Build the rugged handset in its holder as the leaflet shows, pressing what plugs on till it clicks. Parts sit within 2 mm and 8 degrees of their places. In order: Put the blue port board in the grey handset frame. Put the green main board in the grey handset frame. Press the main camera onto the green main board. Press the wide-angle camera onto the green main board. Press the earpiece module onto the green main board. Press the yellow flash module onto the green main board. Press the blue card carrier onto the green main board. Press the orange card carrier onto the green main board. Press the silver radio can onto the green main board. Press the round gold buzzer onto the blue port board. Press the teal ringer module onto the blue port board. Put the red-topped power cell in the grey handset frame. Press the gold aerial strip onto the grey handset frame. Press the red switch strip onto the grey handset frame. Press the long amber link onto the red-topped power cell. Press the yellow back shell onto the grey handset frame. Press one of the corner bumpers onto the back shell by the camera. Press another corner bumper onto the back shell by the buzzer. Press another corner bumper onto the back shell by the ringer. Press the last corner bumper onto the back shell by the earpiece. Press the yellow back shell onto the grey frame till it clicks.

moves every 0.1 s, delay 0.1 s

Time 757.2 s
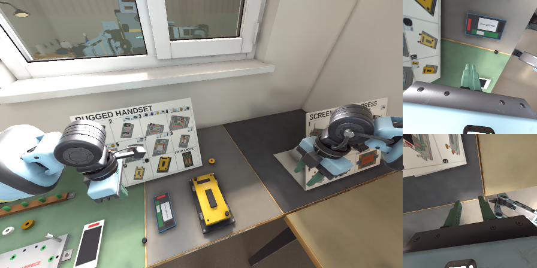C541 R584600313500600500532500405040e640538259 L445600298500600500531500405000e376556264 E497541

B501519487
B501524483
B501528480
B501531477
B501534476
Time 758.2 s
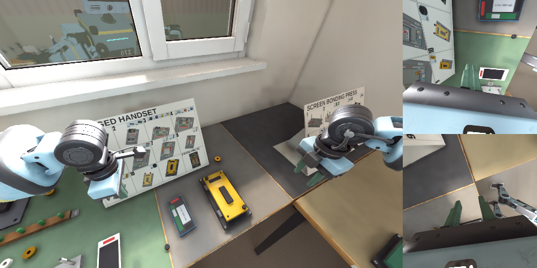C541 R585600313500600500532500405040e640538259 L445600298500600500531500405000e377556264 E497541

B501530479
B501526481
B500522484
B500518487
B500512491
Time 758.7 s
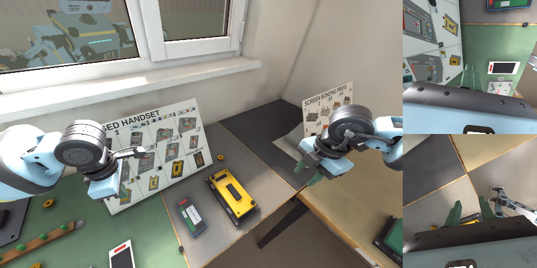C541 R585600313501600500532500405040e640538259 L445600298500600500531500405000e377556264 E497541

B500506495
hold
hold
hold
hold
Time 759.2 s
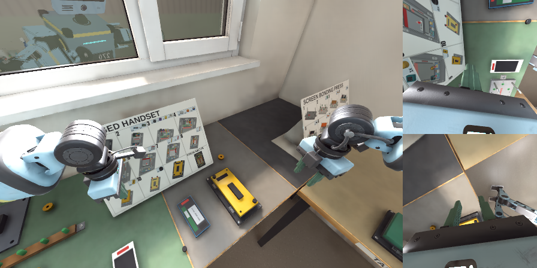C541 R585600313500600500532500405040e640538259 L445600298500600500531500405000e376556264 E497541

hold
R488501495 L498487500500500500510
R475503489 L494474499500500500508
R461504484500498500500 L476472496501502502500
R450504480500497500500 L457478492501504505500
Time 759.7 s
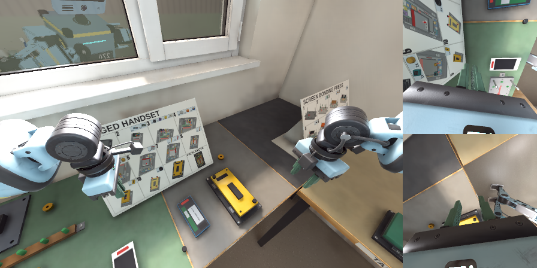C541 R579600311500600500532500405040e639538261 L444594298500600500531500405008e376553264 E497541

R444504477500497500500e475496534 L443490490501505508504
R442505476500496500500e471496537 L437501489502507510507
R442505477500495500500e463498540 L435507489502507511500
R442506476499495501500e457500540 L435508489501507512503
R442506475499496501500 L434508489501508512500
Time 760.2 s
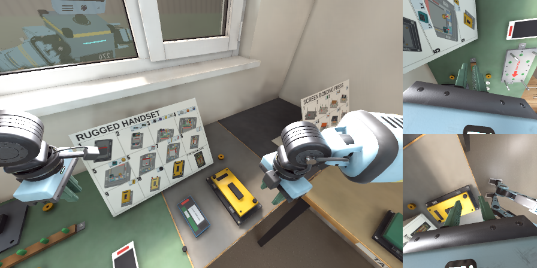C541 R551603298501600501538500408040e624537280 L415590292486599504520507402013e363547243 E497541

R442505476500496501500 L435508488501508512503
R441504476500496500500 L435507488501507512500
R442506476500496500500e436504528 L435507488500507512504
R442506476500495501500e435504522 L435507489500508512500
R442506476500495501500e435506516 L436507489500508512503
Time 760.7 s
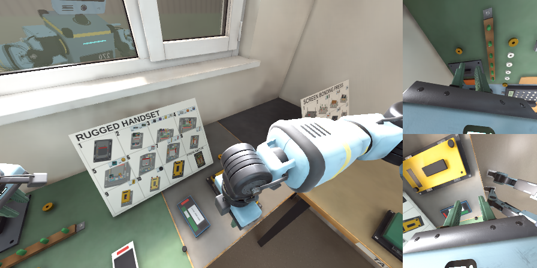C541 R519606285501600500545500411040e594538298 L379594286466594508505510401023e357542216 E497541

R444508476499496500500e436509511 L436508488500507512500
R448510478500496501500e440510504 L435506489500507512503
R463521484500497501500e457515500 L436508489499507512500
R478527492500498501500 L436508490499506512503e503494480
R492528497 L438514493498506512500e502498491
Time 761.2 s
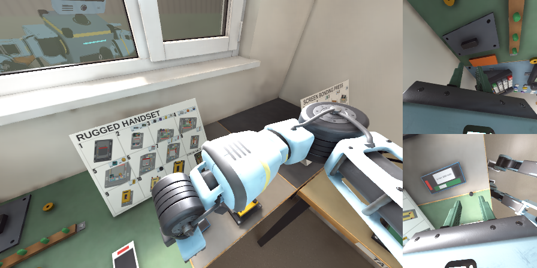C541 R492612273500600500552500415040e562543303 L344598280448584513489509401029e359536199 E497541

R498522499 L440519497498506512504e500501499
R501512500 L444527501498506512500
R500502501 L450531506499506511503
L460534508499504507500
R500500501 L469530509
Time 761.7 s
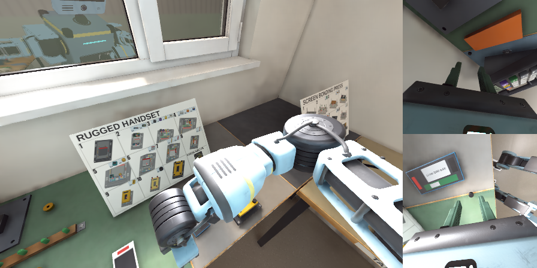C541 R490622272500600500553500415040e559549303 L313610278432572516478501403039e358538200 E497541

L479524507
L486518505
L493509504
hold
hold
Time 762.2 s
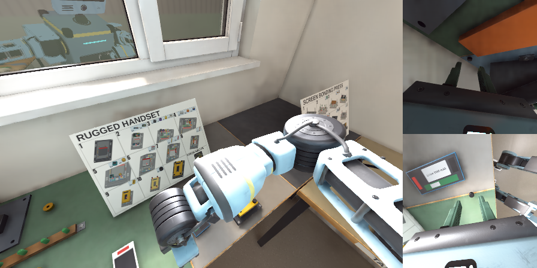C541 R490622272500600500553500415040e559549302 L301621280431570517477500403039e357542208 E497541

hold
hold
hold
L501501500
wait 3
R501504499500507500495
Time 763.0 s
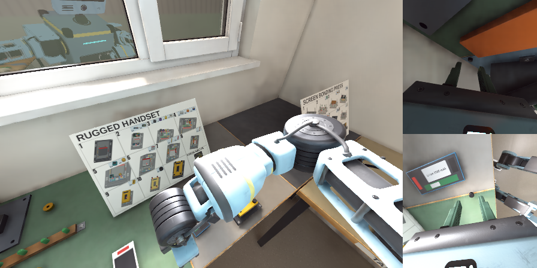C541 R490622273500600500553500415040e559549302 L301621281431570517477500403039e357542208 E497541

R502508498500516500490
R502509498500524499500
R501509499500528499495
R501508499500525500500
R501508499500520500500
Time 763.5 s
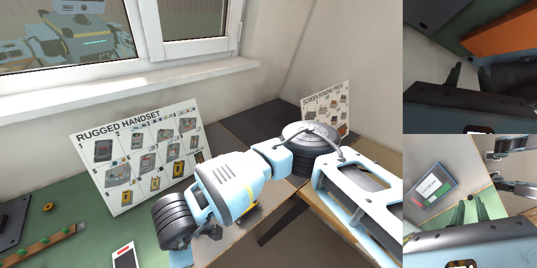C541 R490626272501600500518500402025e559553302 L302621281431570517477500403039e357542208 E497541

R501510500500512500500
R500512500500505500500
R500508500
R500503499500500500475
hold
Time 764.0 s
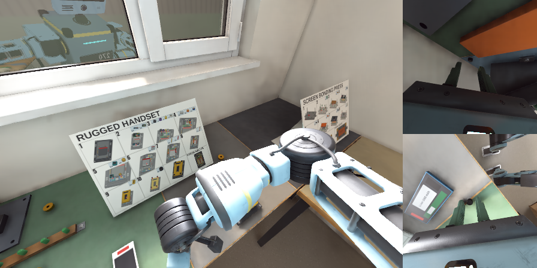C541 R491630272500600500503500400025e560558301 L302621281431570517477500403039e357542208 E497541

hold
hold
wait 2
R500493500 L509492498500500501500
R499485500 L520483495500500503500
R500477500 L529471492501499505500
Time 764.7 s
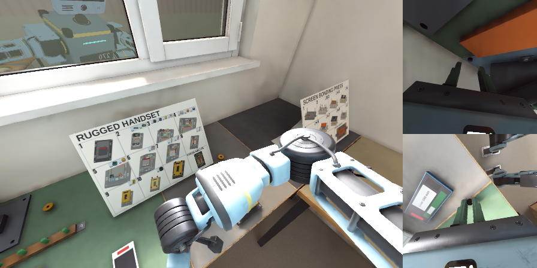C541 R491629271500600500503500400013e560557301 L303620280430570517477500403039e358542207 E497541

R502472501500498500500 L529468492502498507500
R512465506500493500500 L508489497502498509500
R524463512500488500500 L484515504502498509500
R538473521500485500500e545475500 L472527508502498507500
R549485526500484500500 L471526508501499506500
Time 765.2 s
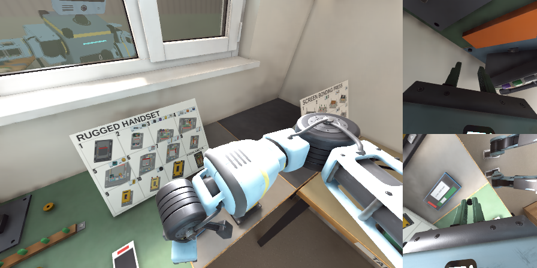C541 R496613274500600500513500401013e566547303 L309613278421559517479500402039e358540205 E497541

R555495527500484500500 L477519507
R555499527500484500500 L485513504500500502500
R553501528500484499500 L492506502
R549504526500485499500
R538512520500488499500e536500482 L499500500
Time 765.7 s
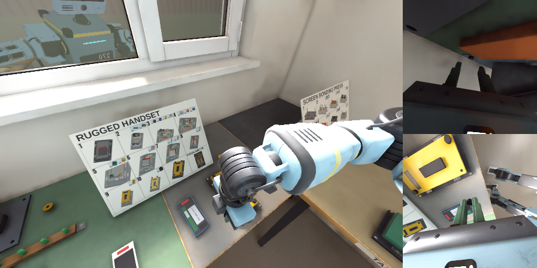C541 R523609289500600500542500409013e600542296 L299622281417554516480500402039e357546213 E497541

R525519513500491500500
R511520507501494500500
R503518502
R500511499
hold
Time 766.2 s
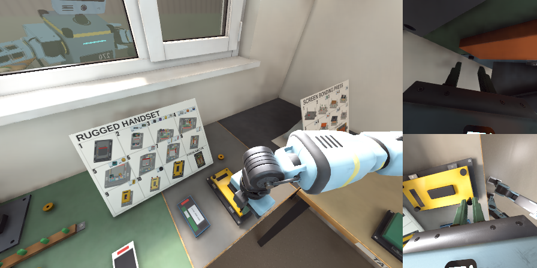C541 R535618295500600500554500416013e610545291 L298622281417554516480500402039e357546213 E497541

hold
R499500500
hold
hold
hold
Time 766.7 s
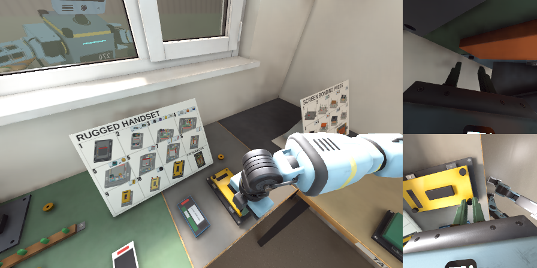C541 R535618295500600500554500416013e610545291 L298622281417554516480500402039e357546213 E497541

R500503501
R499505501500501500500
R499506500
R499505500
R500505500
R500504500
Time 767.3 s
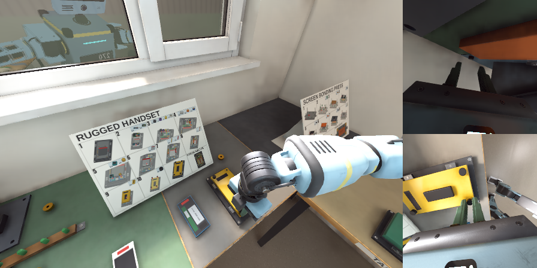C541 R535621295500600500554500416013e610547291 L298622281417554516480500402039e357546213 E497541

hold
hold
hold
hold
R500501500500500500510
R500501500500500500506
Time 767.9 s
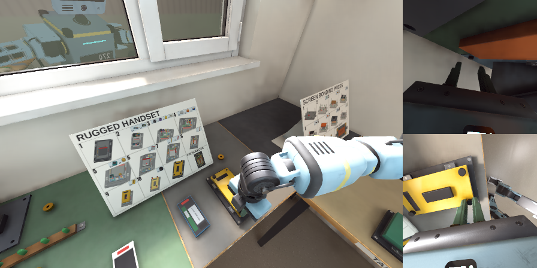C541 R535621295500600500554500416013e609547291 L298622281417554516480500402039e357546213 E497541

hold
hold
R500499500
R500494500
R500490500
R500492500
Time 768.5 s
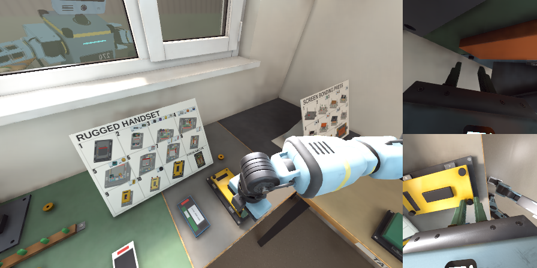C541 R535621295500600500554500416019e610547291 L298622281417554516480500402039e357546213 E497541

hold
hold
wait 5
R500500500500500500481
R500501500
hold
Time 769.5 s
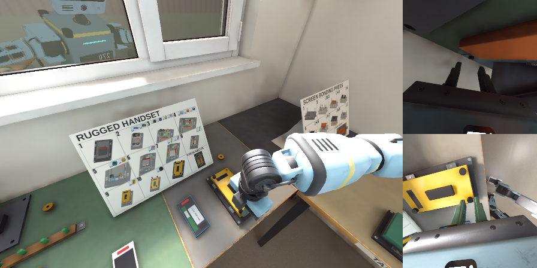C541 R535619295500600500554500416015e610546291 L298622281417554516480500402039e357546213 E497541

R500502500
R500503501
R500503500
R500503500
R500504500
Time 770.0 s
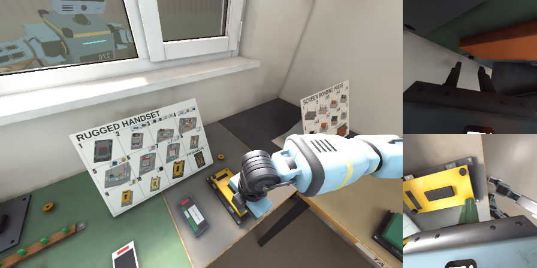C541 R535620295500600500554500416000e610546291 L298622281417554516480500402039e357546213 E497541

R500505500
R500509500
R501513500
R500516500
L500501501
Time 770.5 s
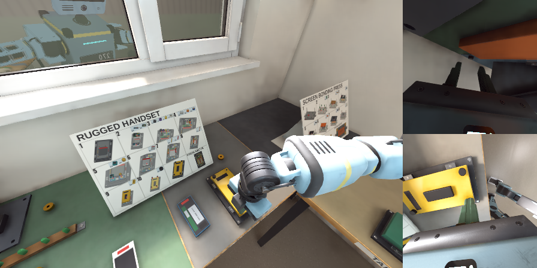C541 R535621295500600501554501416000e610547291 L298622282417554516480500402039e357546213 E497541

R500517500
hold
hold
hold
R500510500
R500504500
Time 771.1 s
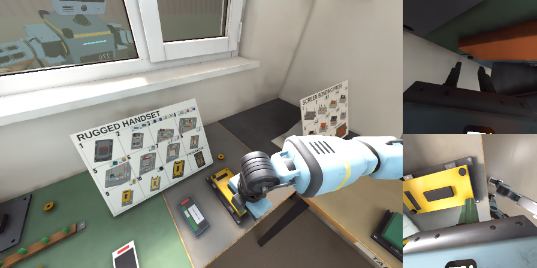C541 R535621295500600501554501416000e609547292 L298622281417554516480500402039e357546214 E497541

R500500500e501497500
R500497500500500501520e500495500
hold
R500499500500500500500
hold
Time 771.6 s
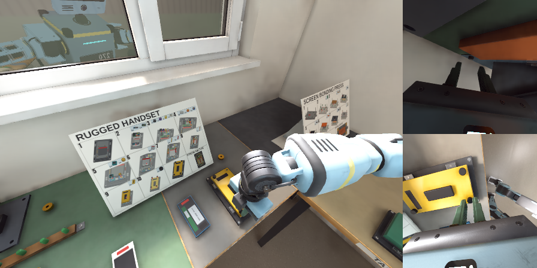C541 R535619295500600500554500416020e610546291 L298622281417554516480500402039e357546213 E497541

hold
R500502500
R500504500
R500505500
R500504500
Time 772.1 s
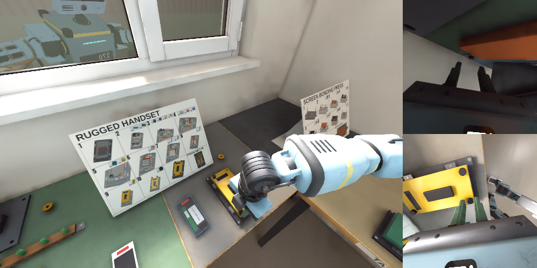C541 R535620295500600500554500416020e610546291 L298622281417554516480500402039e357545213 E497541

hold
R500501500500500500480
hold
hold
hold
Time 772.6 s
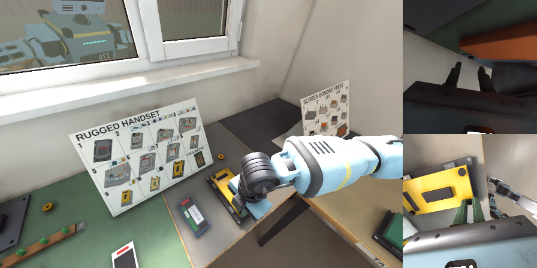C541 R535621295500600500554500416013e609547291 L298622281417554516480500402039e357546213 E497541

hold
hold
R500500501
R500499501
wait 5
R500500501 L510493498
R500500501500500500510 L522485495
R500500501500500500506 L535477493
R500499501 L538474493
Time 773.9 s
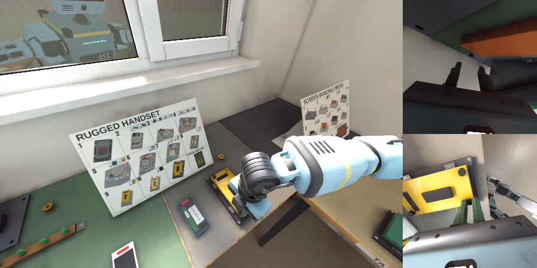C541 R535621295500600500554500416013e610547291 L303619280417554516480500402039e357543210 E497541

R500493501 L514486498
R500485501 L484503503
R499475500 L469516507
R499469499 L468520507
R500470499 L477520504
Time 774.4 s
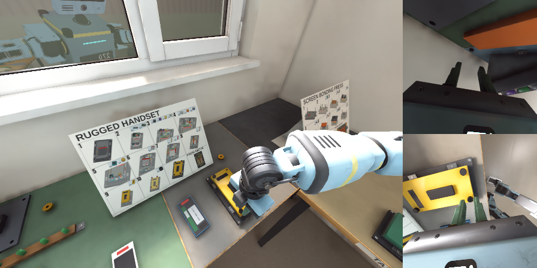C541 R535615295500600500554500416019e610544291 L305615280417554516481500402039e357542208 E497541

R501476499 L488516502
R501486500500500500500 L496510501
L499504500
hold
hold
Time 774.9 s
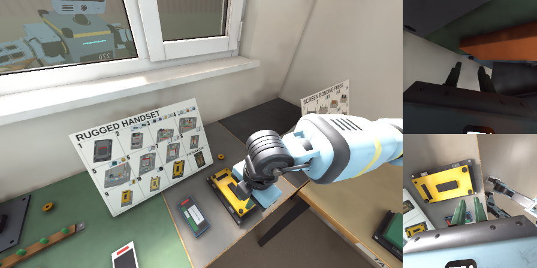C541 R535605295500600500554500416019e611538290 L298622281417554516480500402039e357546213 E497541

hold
hold
L512492498500500500497
L525483495500500500495
L539474492
L543472491e501488479
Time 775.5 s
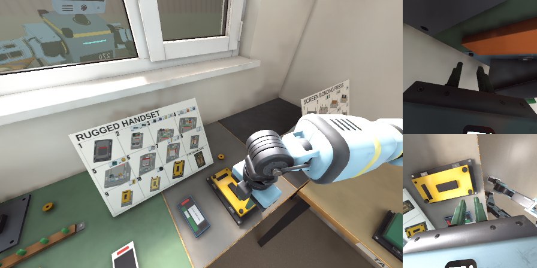C541 R535605295500600500554500416019e611538290 L306617279417554516480500402034e357543210 E497541

Re499496500 L525487495
L498507501500500499496
L472520506
L458525509500500500497
L459522509
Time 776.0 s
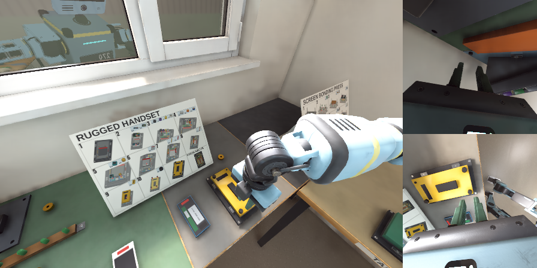C541 R535605295500600500554500416019e611538290 L307617279418554516480500402027e357542207 E497541

L468518507
L479515504
L487512502
L493512501
L497511501500500500497
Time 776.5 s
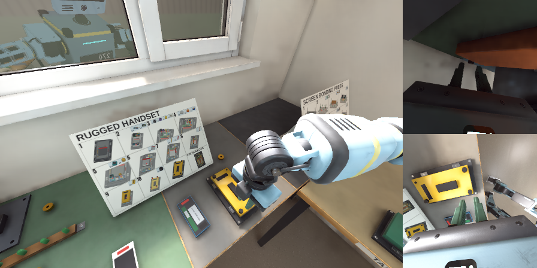C541 R535605295500600500554500416019e611538290 L294626282417554516481500402027e358548215 E497541

L499507501
hold
R499500500
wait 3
L499501499
L499498499
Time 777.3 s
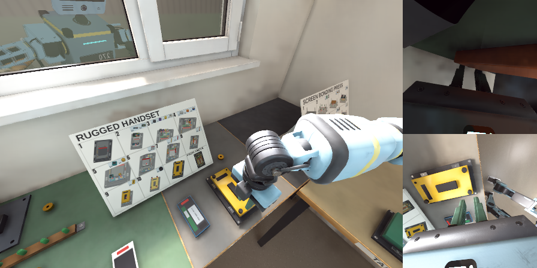C541 R535605295500600500554500416019e611538290 L293628283417554517480501402024e357549217 E497541

hold
L500498500500500500476
hold
hold
hold
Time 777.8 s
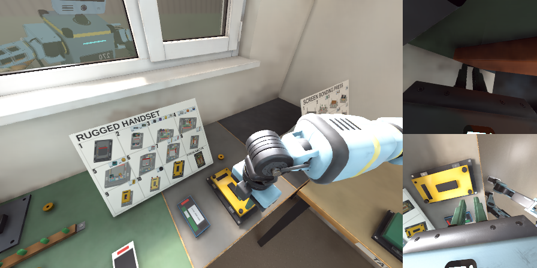C541 R535605295500600500554500416019e611538290 L293627282418554517480500402013e358549216 E497541

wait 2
R509494500500500500504 L505491499
R520487500500500500508 L511482498
R532480500 L515478497
R541476500500500500504 L518478496
R546472500 L522481498
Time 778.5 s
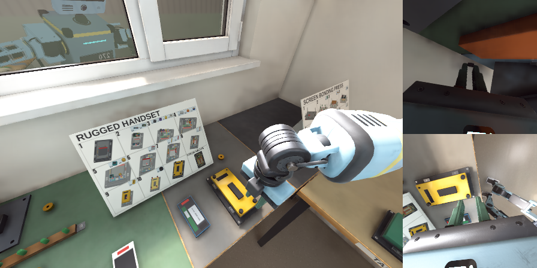C541 R543600295500600500554500416027e619536285 L297621282418554517480500402013e357545212 E497541

R548471500500500500505 L528484500
R547471500e531493456 L539481501e500494488
R545472500499500500504 L549477501499502499500e501495487
R538476500 L556475504495508495500e501494484
R531480500500500499500 L559475507491514492500e502491484
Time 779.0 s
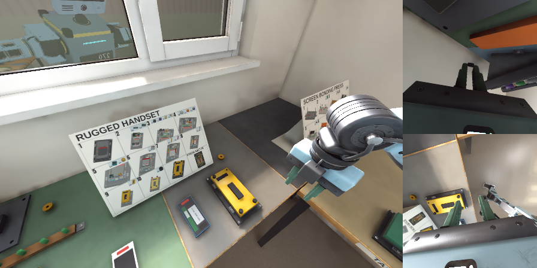C541 R567584295499600500554500416040e638532262 L316610281418555518479500402013e358540205 E497541

R523486500 L560476510490517490500
R517491500 L561477512490519490500
R509495501 L561476515491520491500
L561477517491520491500
L562478519492521491500
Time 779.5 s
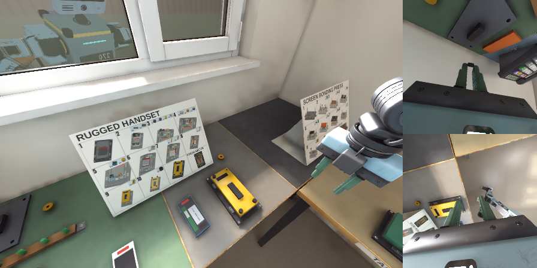C541 R579578296500600500553500416040e643533253 L348597287436570530449490415013e358537201 E497541

R499500500 L561477520493522492500
L562476520495522492500
L562477519495522492500
L562477519496522493500
L562478519497522493500
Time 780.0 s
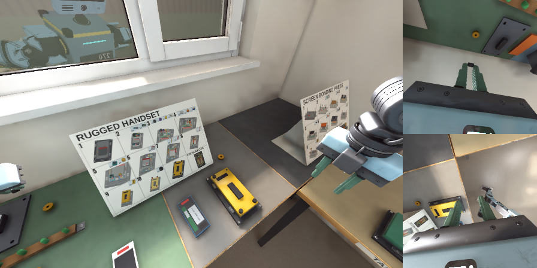C541 R579577296500600500554500416040e643533253 L382584297462583542418491443013e357540212 E497541

L564483519499523493500e505506542
L565488518500523494500e507504543
L567495517500523494500e510505545
L567503515501523494500
L566511515503523494500
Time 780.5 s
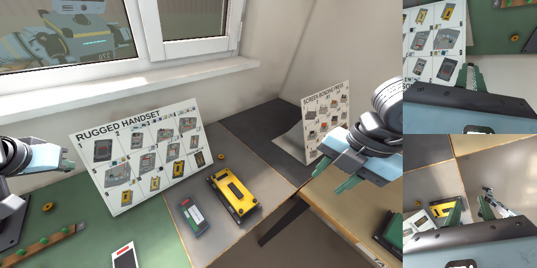C541 R579577295500600500554500416040e643533253 L416576307491587549402500482013e360544235 E497541

L565516514503522494500
L564518513504522494500
L565520513506523495500
L565520512507522495500e523519532
L564520512508522494500
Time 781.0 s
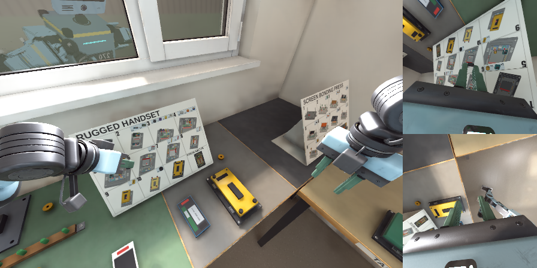C541 R579577295500600500554500416040e643533253 L452584314521583552404509525013e370553256 E497541

L564519512509522494500
L563520512510521494500
L563519512511520494500
L563519513512519494500
L562519514513519494500
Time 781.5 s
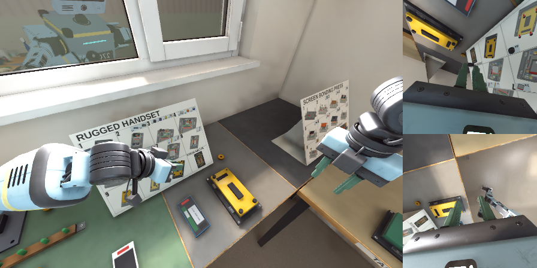C541 R579578296500600500554500416040e643533253 L487595321550571550422510562013e386565271 E497541

L561521515513518495500
L557522519511515495500
L552522522509511496500
L542523521506506498500
L532523518
